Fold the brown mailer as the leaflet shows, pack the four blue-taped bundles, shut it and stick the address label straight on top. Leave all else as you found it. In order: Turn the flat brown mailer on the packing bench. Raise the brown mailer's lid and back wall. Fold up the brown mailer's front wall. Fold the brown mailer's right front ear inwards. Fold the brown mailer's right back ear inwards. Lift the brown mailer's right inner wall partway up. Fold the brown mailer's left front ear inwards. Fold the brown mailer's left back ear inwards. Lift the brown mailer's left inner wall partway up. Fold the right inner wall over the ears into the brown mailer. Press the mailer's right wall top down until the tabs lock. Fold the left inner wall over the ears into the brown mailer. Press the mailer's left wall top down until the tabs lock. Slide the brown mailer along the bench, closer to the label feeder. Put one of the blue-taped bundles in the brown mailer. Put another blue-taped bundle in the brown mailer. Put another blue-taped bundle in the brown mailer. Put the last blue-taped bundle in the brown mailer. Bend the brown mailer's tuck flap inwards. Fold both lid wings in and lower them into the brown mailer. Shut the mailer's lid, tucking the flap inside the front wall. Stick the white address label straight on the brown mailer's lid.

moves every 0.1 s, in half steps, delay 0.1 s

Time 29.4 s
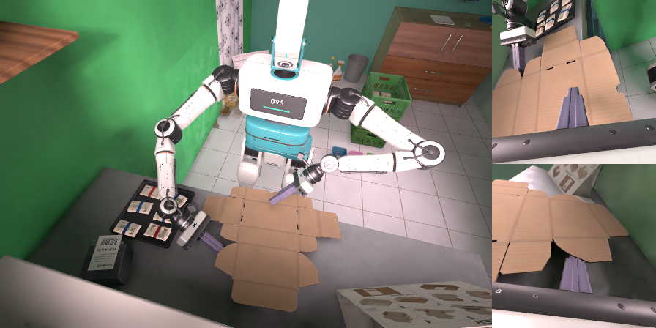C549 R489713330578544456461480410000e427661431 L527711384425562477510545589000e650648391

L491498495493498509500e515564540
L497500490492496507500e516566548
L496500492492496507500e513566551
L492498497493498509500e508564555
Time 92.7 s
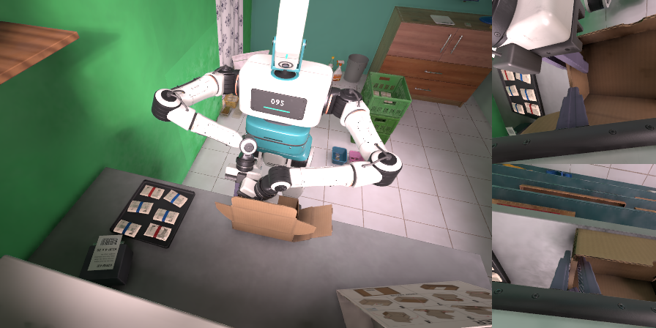C549 R496713377488589456597501475015e436622419 L494700368452587511584549477000e601637366

L508550496
hold
hold
R498502496
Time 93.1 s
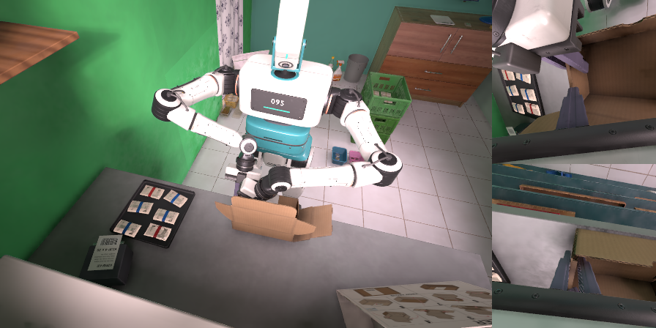C549 R496713377488589456597501475015e436622419 L494700368452587511584549477000e601637366

hold
hold
L507552495
L507554495
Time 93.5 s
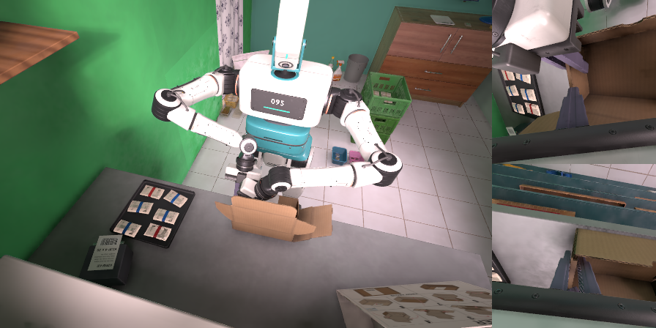C549 R496713377488589456597501475015e436622419 L494700368452587511584549477000e601637366

hold
L508554496
hold
hold
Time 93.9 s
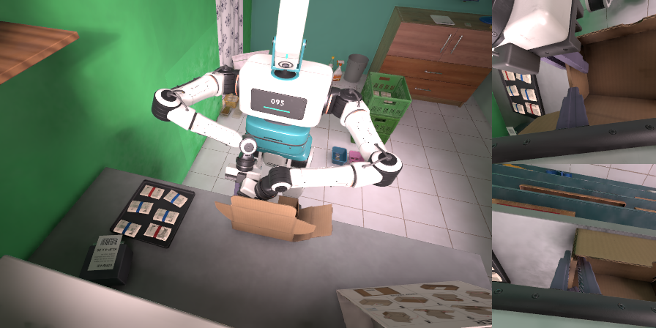C549 R496713377488589456597500475015e436622419 L494700368452587511584549477000e601637366

R498502496500500500485
hold
hold
hold
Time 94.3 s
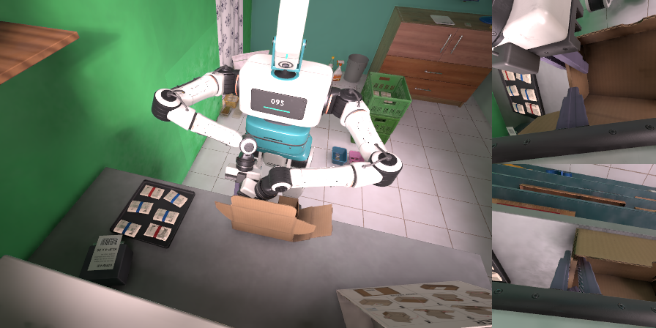C549 R496713377488589456597500475015e436622419 L494700368452587511584550477000e601637366

hold
hold
hold
R500504497
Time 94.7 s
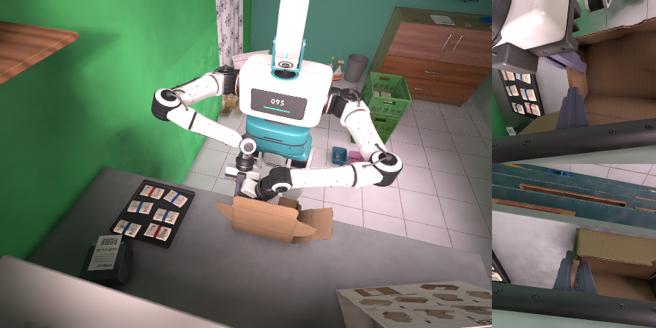C549 R496713377489589456597500476008e436622419 L494700368452587512584549478000e601637366

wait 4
R500504497503500500510 L505556497
R500504497503500500505 L508558496
L508560496
L511562496
L511562496
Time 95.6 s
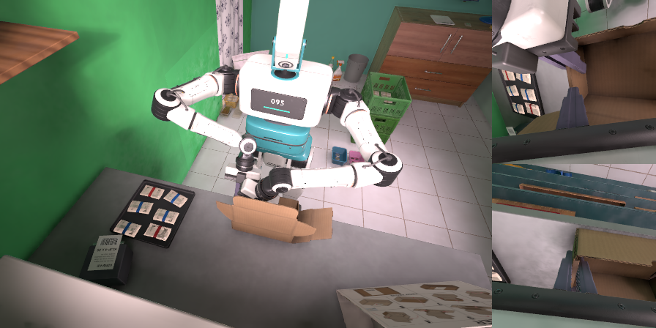C549 R496713377489589456597500476013e436622419 L494700368451587512584550478000e601638366

R498504496500502500500 L512564494
hold
hold
hold
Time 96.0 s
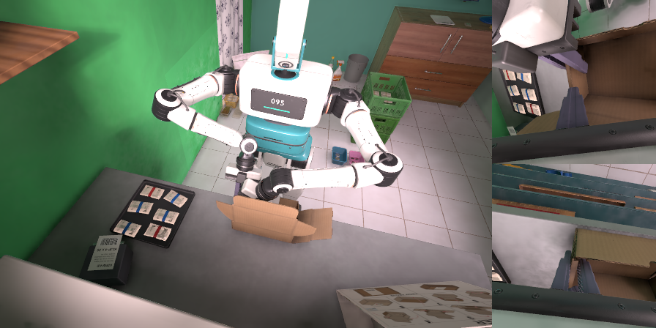C549 R496713377488589456597500475013e436622419 L494700368451586512583551478000e602638367

hold
hold
R497506495
hold
R497504495
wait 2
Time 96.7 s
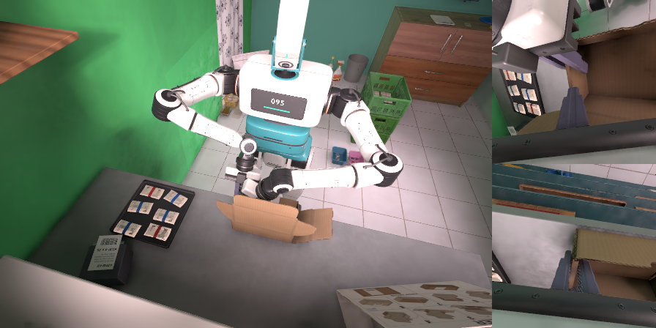C549 R496713377488589456597500475013e436623419 L494700368451586512583551477000e602638367

R499504494503500500509 L511540496
L507516498
R498502496500500500500 L501492498
L498470499
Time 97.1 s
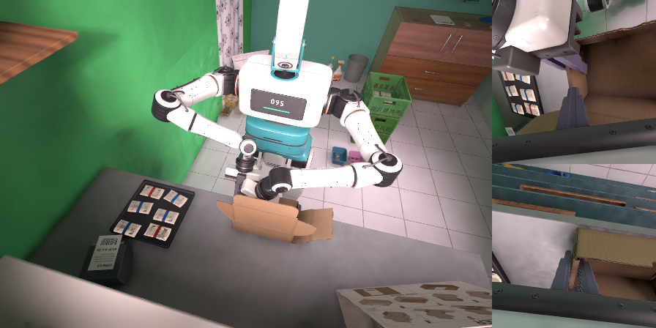C549 R496714376488589457597500475014e436623419 L494700367454588512585547478000e600636366

L497468500
Le497482500
hold
hold
